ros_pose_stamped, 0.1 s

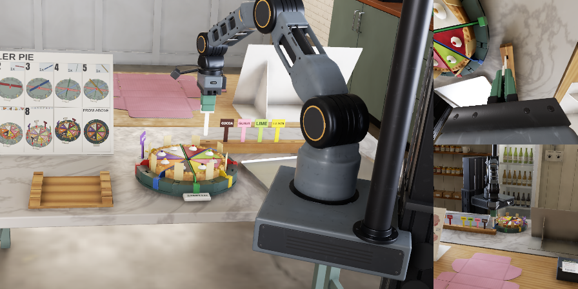R 450 -402 145, 0 0 -100, 48 -88 0, 3. Base. Camera -1 1353 721, 21 -91 -36, -96 -26 8
pose: {position: {x: 0.4495, y: -0.4019, z: 0.1454}, orientation: {x: 0.969, y: 0.247, z: 0.000, w: 0.001}}
gripper: {position: 0.0029}
base: {forward: 0.0000, left: 0.0000, turn_left: 0.000}

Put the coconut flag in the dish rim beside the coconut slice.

pose: {position: {x: 0.4768, y: -0.3679, z: 0.1466}, orientation: {x: 0.954, y: 0.299, z: 0.000, w: 0.001}}
gripper: {position: 0.0002}
